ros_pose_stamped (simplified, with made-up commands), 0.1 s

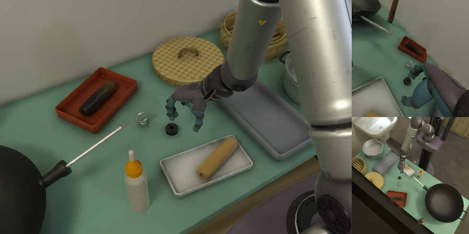R 490 -17 973, -2 6 -100, 93 36 0, 56, tips 15 11 124, 24 81 125, 6 82 125, -10 40 66, -21 39 60. Base. Camera 13 307 1620, 57 -36 -74, -52 -85 1
pose: {position: {x: 0.4902, y: -0.0168, z: 0.9730}, orientation: {x: -0.563, y: -0.826, z: -0.018, w: 0.024}}
gripper: {position: 0.0556}
thumb: {thumb_x: 0.0153, thumb_y: 0.0112, thumb_z: 0.1241}
index: {index_x: 0.0235, index_y: 0.0814, index_z: 0.1252}
middle: {middle_x: 0.0064, middle_y: 0.0823, middle_z: 0.1249}
ring: {ring_x: -0.0098, ring_y: 0.0399, ring_z: 0.0658}
little: {little_x: -0.0210, little_y: 0.0392, little_z: 0.0599}
base: {forward: 0.0000, left: 0.0000, turn_left: 0.000}

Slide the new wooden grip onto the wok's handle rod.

pose: {position: {x: 0.4307, y: -0.0527, z: 0.9495}, orientation: {x: -0.581, y: -0.813, z: -0.025, w: 0.031}}
gripper: {position: 0.0562}
thumb: {thumb_x: 0.0154, thumb_y: 0.0113, thumb_z: 0.1241}
index: {index_x: 0.0235, index_y: 0.0816, index_z: 0.1252}
middle: {middle_x: 0.0064, middle_y: 0.0824, middle_z: 0.1248}
ring: {ring_x: -0.0099, ring_y: 0.0400, ring_z: 0.0653}
little: {little_x: -0.0215, little_y: 0.0391, little_z: 0.0598}
